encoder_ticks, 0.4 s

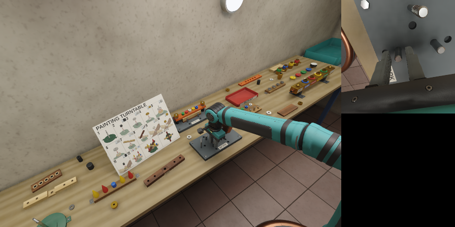R joints -59 3 103 0 73 98, 375 531 49, 0 1 -100, 63 78 1, 26. Base. Camera -304 449 840, 70 33 -64, 35 -93 -11
1373,2079,3223,2049,2884,3164,26,0,0,2048

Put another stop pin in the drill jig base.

1414,2074,3151,2050,2961,3122,26,0,0,2048
